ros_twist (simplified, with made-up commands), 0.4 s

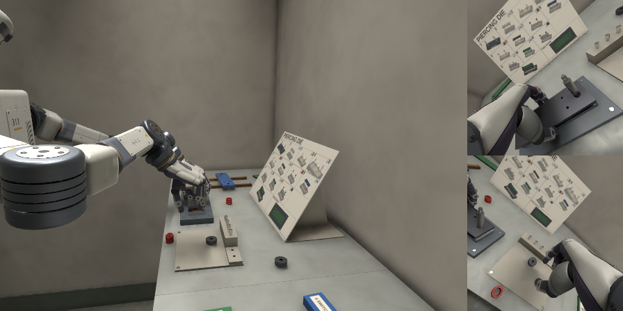R 546 -170 903, 0 0 -100, 100 -6 0, 21, tips 15 21 124, 15 72 126, 6 43 74, -10 40 66, -21 39 59. L 605 95 837, 3 -1 -100, -99 15 -3, 52, tips 15 -13 125, 24 -80 126, 7 -80 126, -10 -43 56, -22 -42 51. Base. Camera 431 -903 1209, 30 93 -22, 95 -31 0

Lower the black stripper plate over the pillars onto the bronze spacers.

right_twist: {linear: {x: 0.000, y: 0.000, z: 0.000}, angular: {x: 0.00, y: 0.00, z: 0.00}}
right_gripper: {position: 0.021}
right_thumb: {thumb_x: 0.000, thumb_y: 0.000, thumb_z: 0.000}
right_index: {index_x: 0.000, index_y: 0.000, index_z: 0.000}
right_middle: {middle_x: 0.000, middle_y: 0.000, middle_z: 0.000}
right_ring: {ring_x: 0.000, ring_y: 0.000, ring_z: 0.000}
right_little: {little_x: 0.000, little_y: 0.000, little_z: 0.000}
left_twist: {linear: {x: 0.000, y: -0.002, z: -0.001}, angular: {x: 0.00, y: 0.00, z: 0.00}}
left_gripper: {position: 0.071}
left_thumb: {thumb_x: 0.000, thumb_y: 0.037, thumb_z: 0.001}
left_index: {index_x: 0.001, index_y: -0.029, index_z: 0.000}
left_middle: {middle_x: 0.000, middle_y: -0.026, middle_z: 0.002}
left_ring: {ring_x: 0.000, ring_y: 0.004, ring_z: 0.008}
left_little: {little_x: -0.001, little_y: 0.004, little_z: 0.009}
cmd_vel: {linear: {x: 0.000, y: 0.000}, angular: {z: 0.000}}
